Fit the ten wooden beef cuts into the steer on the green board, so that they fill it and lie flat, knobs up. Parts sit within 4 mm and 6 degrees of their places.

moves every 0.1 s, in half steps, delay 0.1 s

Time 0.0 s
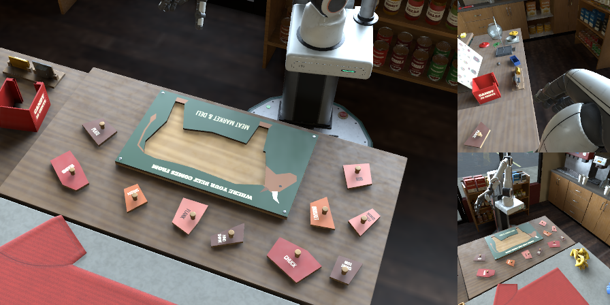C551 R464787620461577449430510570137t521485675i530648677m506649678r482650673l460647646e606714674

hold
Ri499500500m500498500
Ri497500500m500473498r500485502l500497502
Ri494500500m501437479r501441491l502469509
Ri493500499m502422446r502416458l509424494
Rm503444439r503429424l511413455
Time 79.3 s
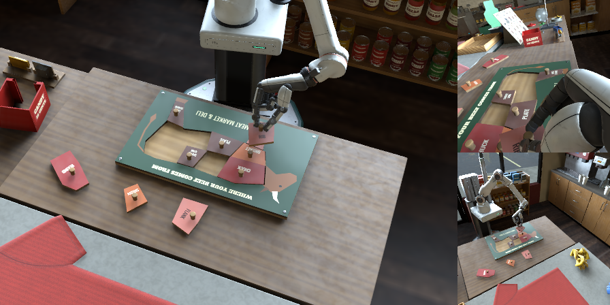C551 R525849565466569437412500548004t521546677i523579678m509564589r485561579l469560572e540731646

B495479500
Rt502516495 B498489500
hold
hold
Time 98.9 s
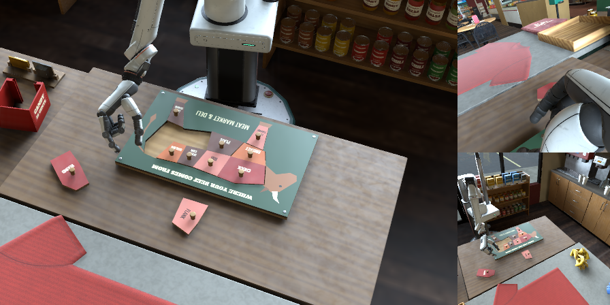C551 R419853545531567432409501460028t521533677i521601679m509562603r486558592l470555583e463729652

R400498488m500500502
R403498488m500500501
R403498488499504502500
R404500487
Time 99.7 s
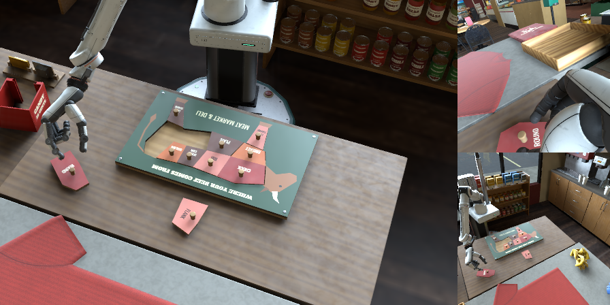C551 R378855540530567432408501460028t522533677i521601679m509562605r486557593l469555584e444744649

R494506498
R501500498
hold
hold
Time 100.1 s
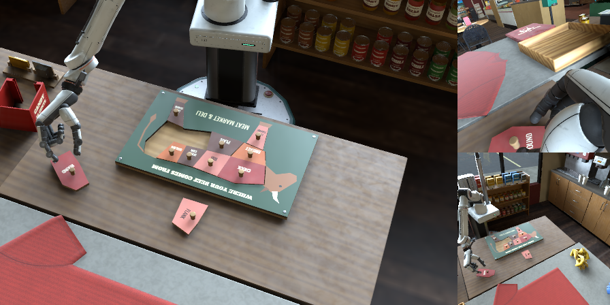C551 R374857539529568432408500461028t522533677i521601679m509562605r486557593l469555584e441747648

hold
hold
hold
R504496501
hold
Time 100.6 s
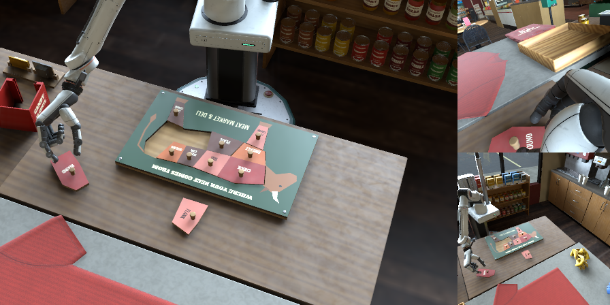C551 R374857539529568432408500461028t522533677i521601679m509562605r486557593l469555584e442747648

hold
hold
R509506484t500505500i500493500
R516516466
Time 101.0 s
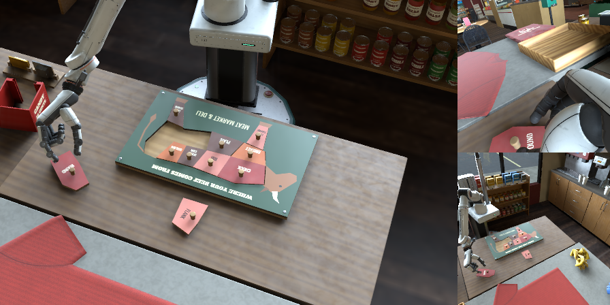C551 R375857539529567432408500461028t522533677i521601679m509562605r486557593l469555584e442747648

R519524461t500505500i500493500
R517526470t500504500i500493499
R510518482t500504500i500493500
R506514490t499504500i500494500
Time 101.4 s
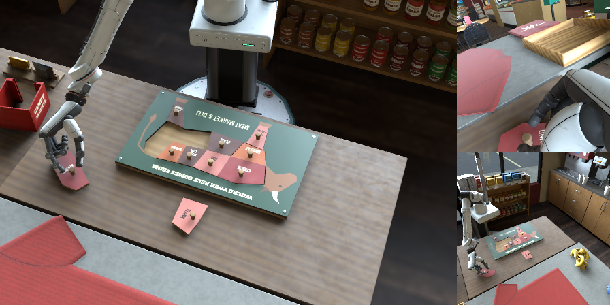C551 R378863531529568432408500461017t522539677i522592678m509562605r486557593l469555584e442752643

R504506495t499505500i500495500
Rt500505500i501493500
Rt500505500i500494500
Rt500505500i500494500
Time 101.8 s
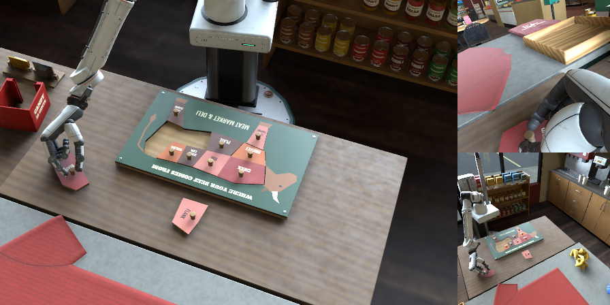C551 R379864530529567432408500461007t521545677i523584679m509562605r486557593l469555584e442753642

Rt500505500i501493500
Rt500505499i501493498m500500499
Rt501510496i502488495m500500496r500501496l501501497
Rt502515494i503484493m500499495r500500496l501501496
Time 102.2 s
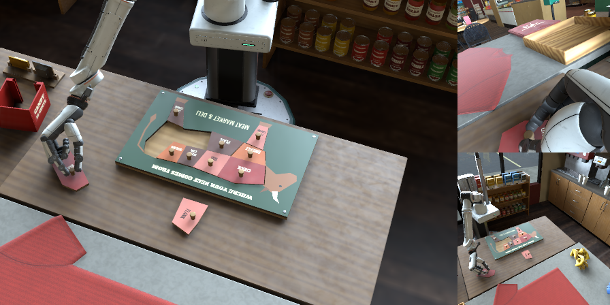C551 R379864530529567432408500461004t521546677i523581679m509562605r486557593l469555584e442753642

R502494501t501515495m500500495r500500496l502501496
R502474501t501516496m500500495r500500496l501501496
R503452503500502500500m500500496r500500496
R514436509500506500500m500500496r500501496l500501497
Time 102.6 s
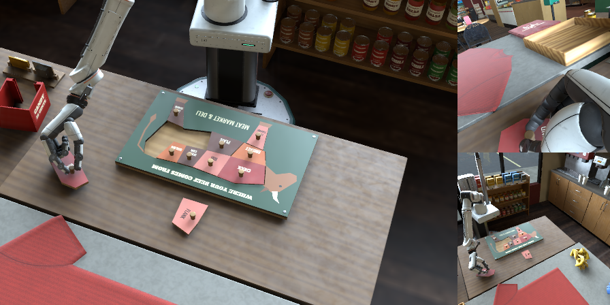C551 R379861530529567432408500461003t521546676i524580678m509562598r486557588l470557579e442752642

R527434512500512500500t503516495i502486495m500500496r500501496l500501497
R534450513500514500500
R537472513500514500500m500500496r500501496l500501497
R532488514500514500500t503516496m500500496l500501497
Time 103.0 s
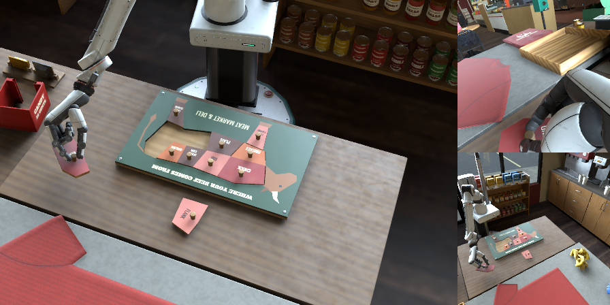C551 R383849533522567429405500470003t521547676i524580678m509562594r486558583l470558575e450741646

R532490514500514500500
R532494514500512500500m500501497r499502498
R534498513500512500500
R531498513502514501500
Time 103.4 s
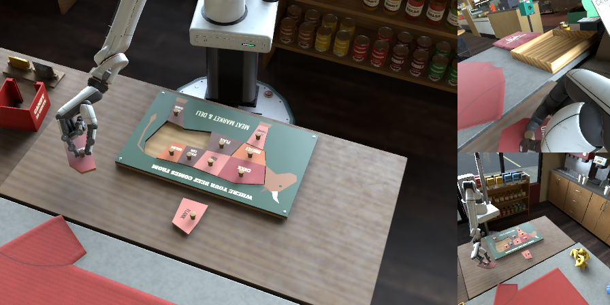C551 R390848536515567427402500480003t521547677i524580678m509563590r486560580l469559573e456736647

R532498514502514501500
R534498516500514500500
R535498514500516500500
R538498514500516500500
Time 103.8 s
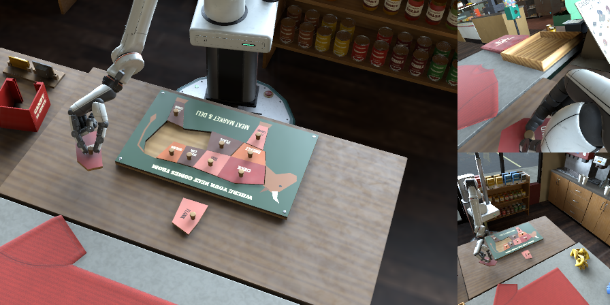C551 R396848539507567426400500491004t521547677i524580678m509563589r486560580l469559573e462732648

R540498515500518500500
R541498516500518500500
R544498519502520501500
R547498519500522500500
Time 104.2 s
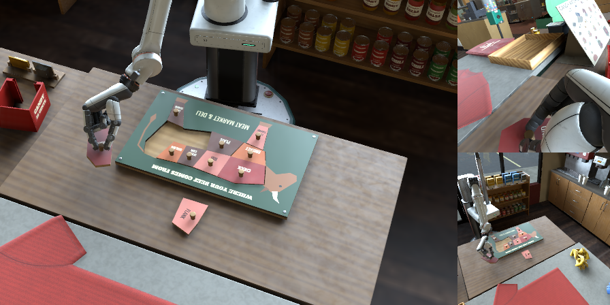C551 R404848542497567426400500505004t521547677i524580678m509563589r486560580l469559573e469729647

R550498519500522500500
R553500521500522500500
R556498521500524500500
R557498522502526501500
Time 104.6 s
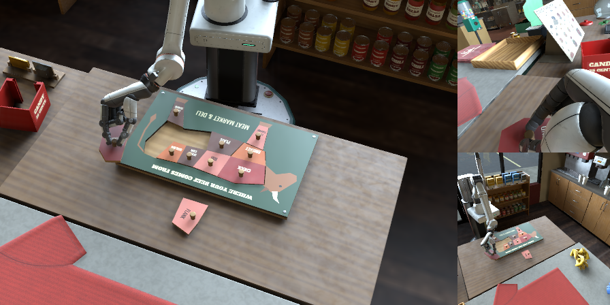C551 R415848547484567428402500522004t521547677i524580678m509563589r486560580l469559573e478727647

R558500521502528501500
R562500523500528500500
R564498523500528500500
R566498524500530500500t504516495m500501500r500501499
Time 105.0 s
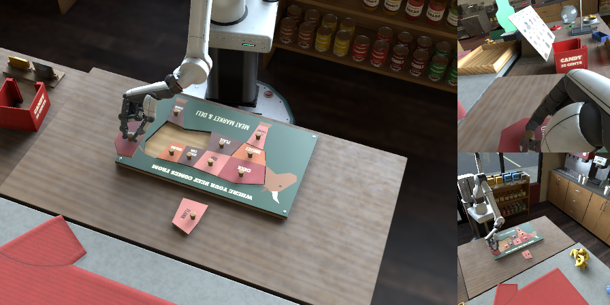C551 R427849552469567433409500542004t521547677i524580678m509563589r486560580l469559573e487726644

R569502524500532500500
R569508524500532500500
R566514521500530500500
R550526516500524500500
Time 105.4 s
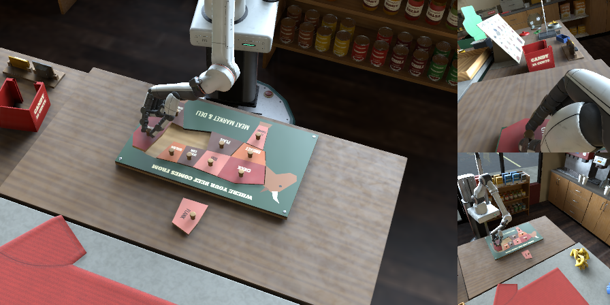C551 R441850558455568442421500562004t523547677i523580678m509564589r486561579l469559572e496729641

R532532512500516500500
R515524504500508500500
R503510500
hold
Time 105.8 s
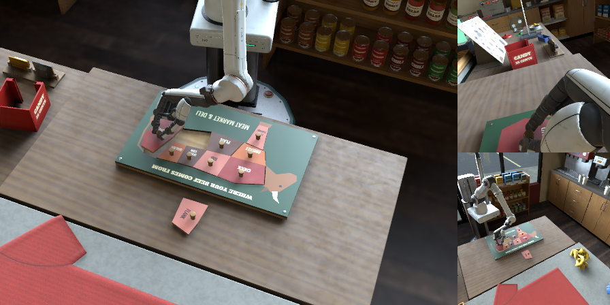C551 R447855560448568447428500570004t523547677i523580678m509564589r486561579l469559572e501734635

hold
hold
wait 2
R497500503
hold
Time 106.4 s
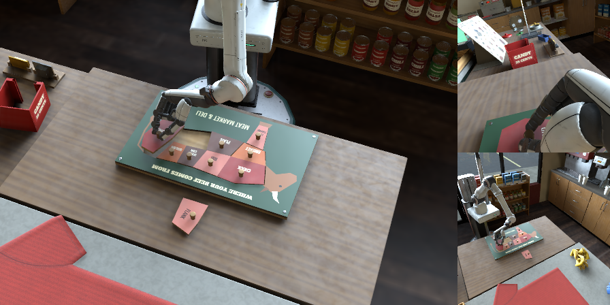C551 R447856560449568447428500569004t523547677i523580678m509564589r486561579l469559572e501734635

hold
hold
R499502502500498494500
R496506502501496490500
R495506503502494486500
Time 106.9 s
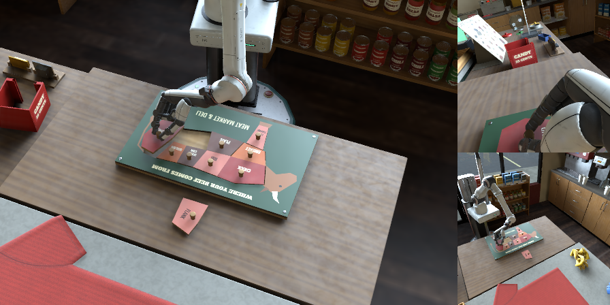C551 R446856560450568447428501569004t523547677i523580678m509564589r486561579l469559572e501734635

R496506502500494487500
R497506503501498493500
R500508503
R500506503
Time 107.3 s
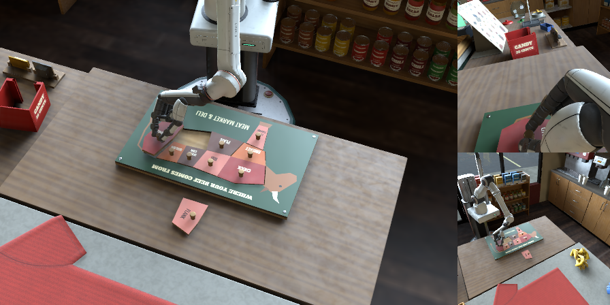C551 R446859560457572446426506567004t523547677i523580678m509564589r486561579l469559572e499732637

R500504503
R503504503
R506502502
R503502503
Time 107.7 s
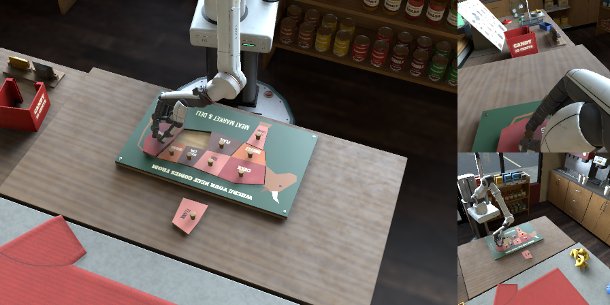C551 R446860560457573446426506567004t523547677i523580678m509564589r486561579l469559572e499733636

R500504503
R497508503500498500500
R497508503
R497504503
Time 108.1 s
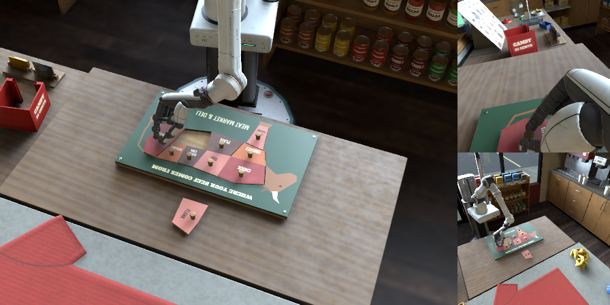C551 R447862560457573446426506567004t523547676i523580678m509564589r486561579l469559572e499733635

hold
hold
Rt501512497i501490497
R500496503t500504499i500496499
Rt500499500i500501500
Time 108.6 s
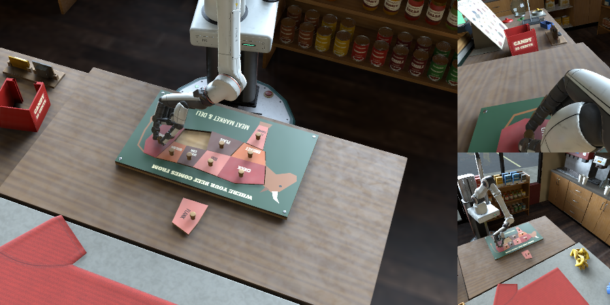C551 R447862560458573446425506566004t522547677i523580678m509564589r486561579l469559572e499734635

R500492503t500499500
R502472504t500498500i500501500
R506454502498496499500t501498500i500502500
R511454481500484500500t500494500i499507500m500499502r500499502l500499502
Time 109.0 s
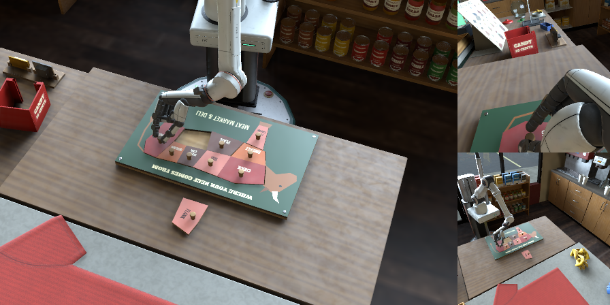C551 R447858561458573446425506566007t522545677i523582678m509564589r486561579l469559572e499732637

R516470456500472503500t500490500i499514500m500501505r500496504
R519486443499466502500t499488500i498516500m500500507r500497509l501497507
R519494440499464502500t499492500m500496508r500499506l501499505
R518498439497462503500t499497500m500498509r500500504l502497505
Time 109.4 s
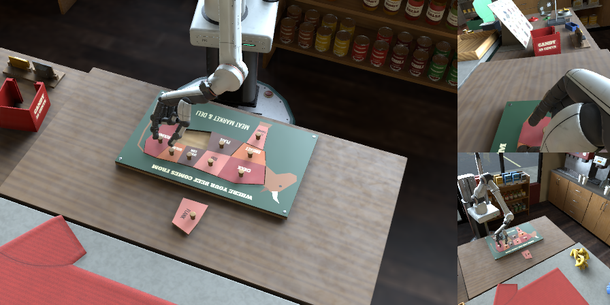C551 R451853551469572438413505549026t522534677i522597678m509564595r486557586l469557577e499728641

R519498437497460503500r500500503l501498504
R518500439497460500500m500502505l501498504
R518498439497462500500m500500503r500500503
R518498439496462502500r500500503l500501502
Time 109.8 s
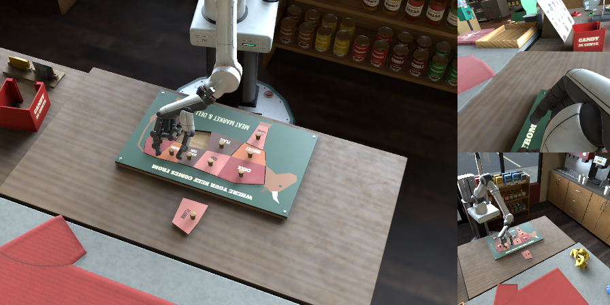C551 R456853536487571431403504522028t521532677i521600678m509562603r486557590l470554582e498729640

R519498435496462502500r500500503
R517500436494462500500m499500501l500501501
R517498436496462499500
R516498438497462500500l500500501
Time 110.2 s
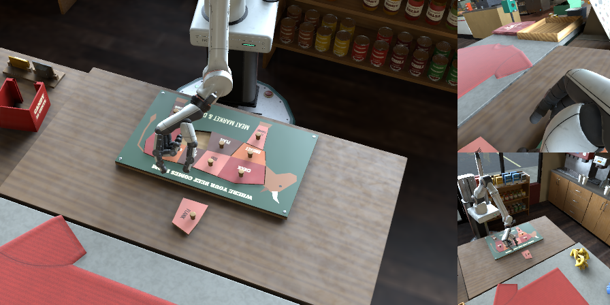C551 R462853522506570429400502494027t521532677i521600678m509562605r486557593l470555584e494731638

R515498439497464500500
R514500444496466499500
R514502446496468499500
R510506454496472499500
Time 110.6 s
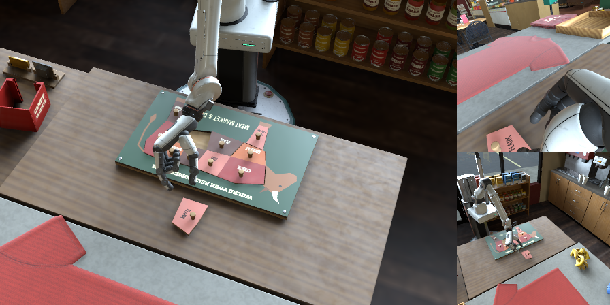C551 R466853508524569431405501468027t521532677i521600678m508562605r486557593l469555585e490735634

R511508459496476499500
R507510470497482500500
R507514480498486499500
R502512488
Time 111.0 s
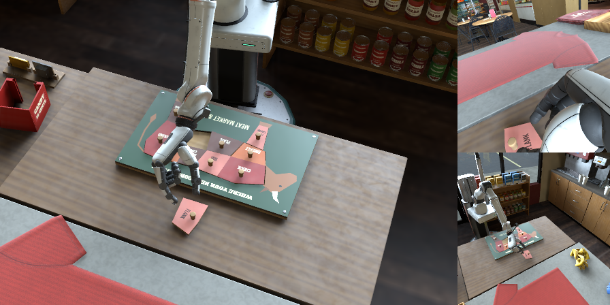C551 R469855500534568435412500453027t521532677i521600678m508562605r486557593l469555585e486740630

R498508496498498499500
hold
hold
hold
